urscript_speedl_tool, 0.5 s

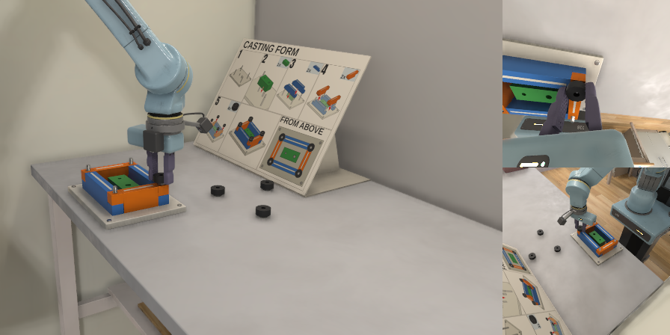R -147 322 903, 0 100 0, 85 0 -53, 26. Camera 390, 1 31 95, 100 -4 0

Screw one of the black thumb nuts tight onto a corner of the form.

speedl(in_tool([-0.013, -0.004, -0.002, 0.00, 0.00, 1.06]), a=5)
rq_move(255)
